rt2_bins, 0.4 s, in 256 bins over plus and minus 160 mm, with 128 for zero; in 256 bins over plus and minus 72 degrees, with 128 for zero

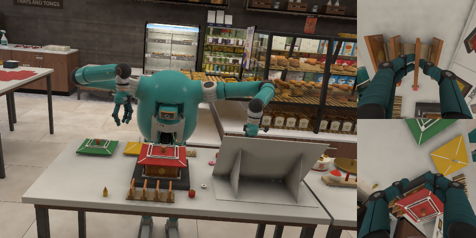R 473 -232 213, 0 0 -100, -85 53 0, 31, tips 0 -24 145, 12 23 146, -12 24 146. L 451 394 89, 0 0 -100, 100 -4 0, 3, tips 0 11 145, 12 -9 147, -12 -9 147. Base. Camera 1758 -86 678, -94 8 -32, 6 99 8

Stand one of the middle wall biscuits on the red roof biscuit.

0 128 128 128 128 128 128 192 128 128 128 128 128 128 128 128 128 143 84 161 128 128 122 255 128 128 128 128 128 128 128 128 128 128 128 128
